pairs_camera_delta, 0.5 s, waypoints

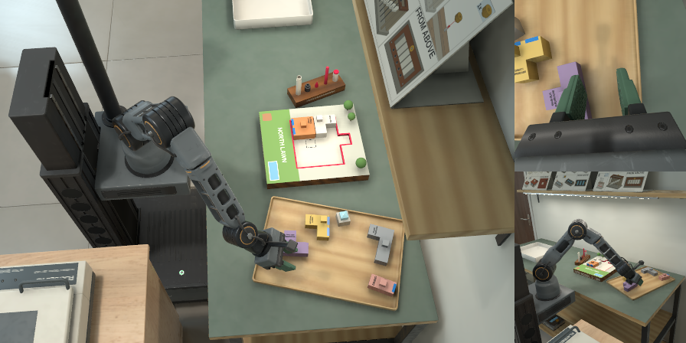R 88 242 1495, 70 44 56, -14 85 -50, 42. Base. Camera 1485, -2 -51 -86

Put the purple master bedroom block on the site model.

position x=+3 y=-15 z=-6 rotation rx=+0.1 ry=+0.0 rz=-0.8 | base forward=+0 left=+0 turn_left=+0.0
